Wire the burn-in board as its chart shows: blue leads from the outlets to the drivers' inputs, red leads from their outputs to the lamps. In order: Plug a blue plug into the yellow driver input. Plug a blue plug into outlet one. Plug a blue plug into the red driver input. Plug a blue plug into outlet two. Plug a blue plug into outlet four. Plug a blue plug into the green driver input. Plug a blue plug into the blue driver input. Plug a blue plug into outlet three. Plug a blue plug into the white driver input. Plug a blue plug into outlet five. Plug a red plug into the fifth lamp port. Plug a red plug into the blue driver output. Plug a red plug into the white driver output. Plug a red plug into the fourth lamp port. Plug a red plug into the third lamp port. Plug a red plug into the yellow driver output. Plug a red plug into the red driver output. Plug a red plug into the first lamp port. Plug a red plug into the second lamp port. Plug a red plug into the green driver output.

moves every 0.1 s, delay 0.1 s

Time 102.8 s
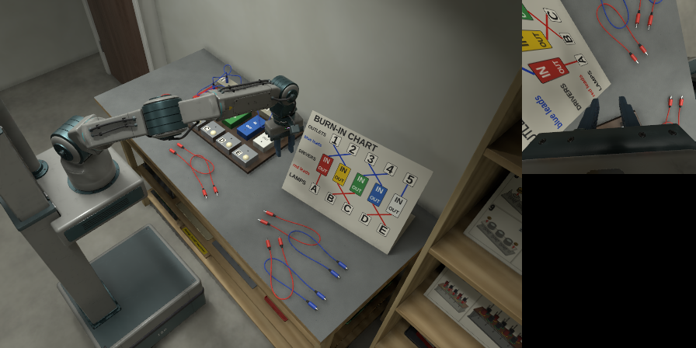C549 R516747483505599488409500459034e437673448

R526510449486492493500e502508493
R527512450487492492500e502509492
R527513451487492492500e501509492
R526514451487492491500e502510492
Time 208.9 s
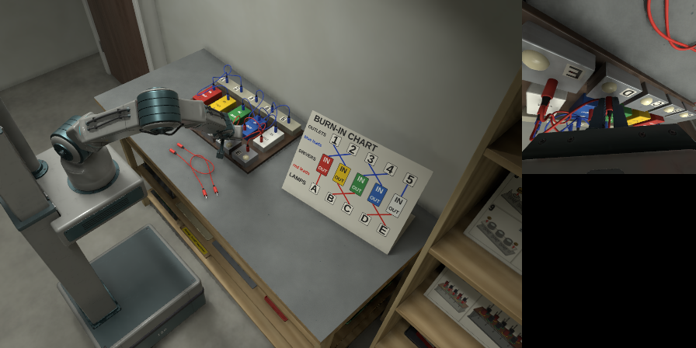C549 R467778538507580559401500512011e434668449

hold
R500501500500500500517
hold
hold
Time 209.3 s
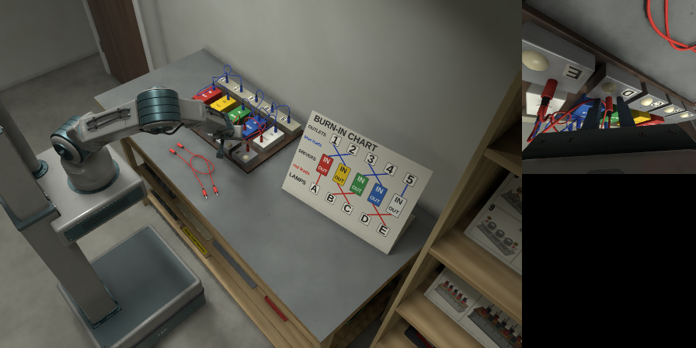C549 R467778538507580559401500512028e434668449

hold
R499494496499500500500
R498485490498502500500
R497475486495506501506
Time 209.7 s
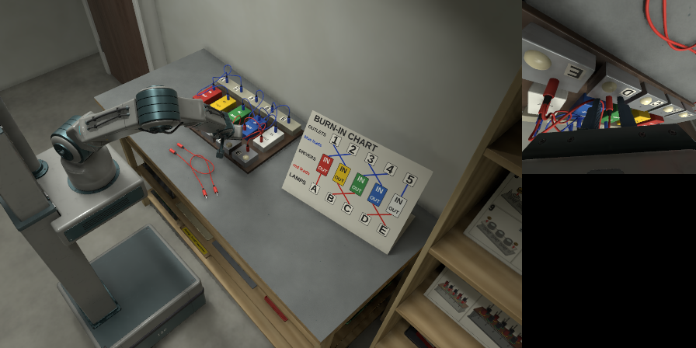C549 R467776537507581558401500512028e433667449

R495466484491513503500
R494463485487518504500
R493465488485520505500
R491468491485521506500
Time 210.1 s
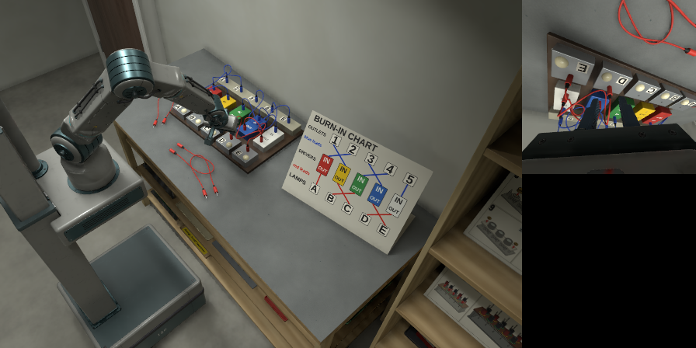C549 R465762530515589544405500532034e419648458

R489469492486522507500
R486469492486522508500
R483471492487522509500
R480475494487522511500
